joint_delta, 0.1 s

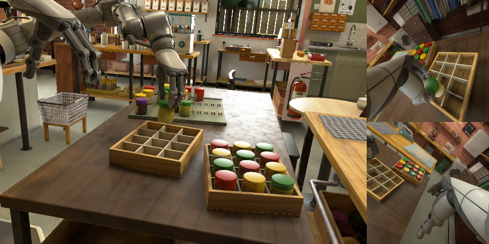R joints 75 73 -35 97 -104 94 -142, 617 -293 253, 0 0 -100, 100 0 0, 104, tips 9 -10 133, 25 112 135, 6 113 135, -11 113 131. L joints 102 50 -91 95 92 -45 28, 733 48 133, -1 0 -100, -74 67 1, 37, tips 14 -22 134, 25 -76 135, 7 -74 135, -11 -47 60. Torso joints 580. Base. Camera 938 -800 365, -17 93 -32, 98 20 6

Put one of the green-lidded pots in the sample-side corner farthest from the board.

R501500501499501501499500t500500500i500500500m500500500r500500500 L531433460471417495678485t500484496i499509498m500506498r500501500 T499 B500500500
